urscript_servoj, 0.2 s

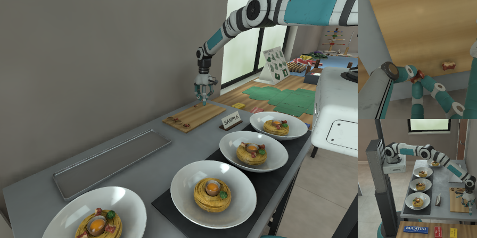R joints 32 77 45 0 58 -45, 673 -379 47, 1 0 -100, 97 23 1, 13, tips 0 -15 147, 110 -36 132, 8 12 147, -8 12 147, -108 -35 133. Torso joints 829. Base. Camera 201 557 456, 51 -73 -46, -83 -56 -3
servoj([0.5549, 1.3481, 0.7769, 0.0052, 1.0101, -0.7885])
rq_move(234)
set_thumb([0.000, -0.015, 0.147])
set_index([0.110, -0.036, 0.132])
set_middle([0.008, 0.012, 0.147])
set_ring([-0.008, 0.012, 0.147])
set_little([-0.108, -0.035, 0.133])
set_torso([0.829])
set_base([0.000, 0.000, 0.0000])

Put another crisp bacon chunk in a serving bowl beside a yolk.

servoj([0.5414, 1.2085, 0.9698, 0.0055, 0.9581, -0.7580])
rq_move(255)
set_thumb([0.000, -0.012, 0.145])
set_index([0.108, -0.036, 0.133])
set_middle([0.008, 0.009, 0.146])
set_ring([-0.008, 0.010, 0.146])
set_little([-0.106, -0.034, 0.135])
set_base([0.000, 0.000, -0.0001])
